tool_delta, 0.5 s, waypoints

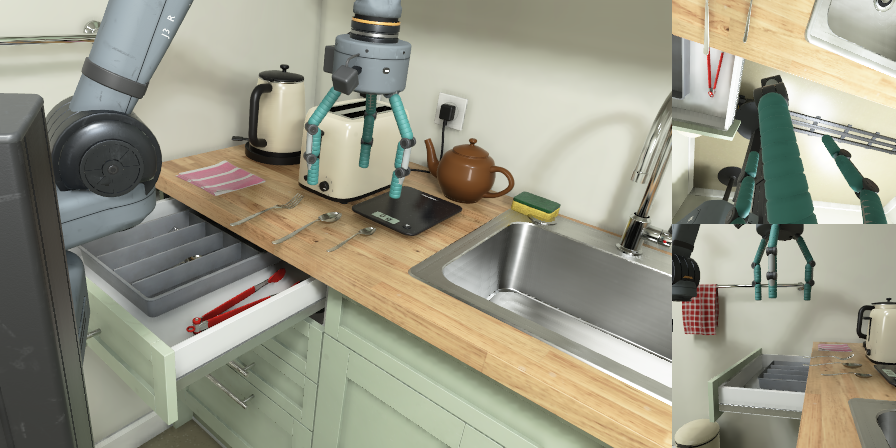R 58 286 733, 0 100 0, 95 0 33, 120. Base. Camera 1407, 4 44 90, 100 -9 0

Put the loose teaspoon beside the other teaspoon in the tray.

R552521548500500464472 B500500500
